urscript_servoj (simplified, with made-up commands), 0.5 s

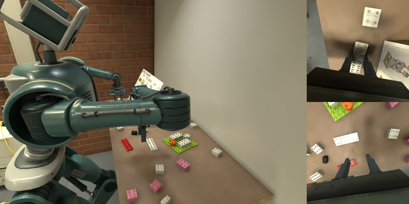R joints 96 23 -102 119 -90 79 -85, 334 -38 850, 0 0 -100, 0 -100 0, 48. L joints 98 103 -115 106 -96 73 -95, 290 534 778, 0 0 -100, 99 -17 0, 31. Torso joints 314. Base. Camera 191 -659 1287, 28 88 -39, 95 -30 0
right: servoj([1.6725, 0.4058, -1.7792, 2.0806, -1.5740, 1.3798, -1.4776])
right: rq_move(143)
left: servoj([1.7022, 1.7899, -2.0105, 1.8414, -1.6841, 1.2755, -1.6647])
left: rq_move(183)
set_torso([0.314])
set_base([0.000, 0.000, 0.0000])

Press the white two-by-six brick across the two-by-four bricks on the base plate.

left: servoj([1.7102, 1.8040, -1.9634, 1.8756, -1.6797, 1.3323, -1.6397])
left: rq_move(207)
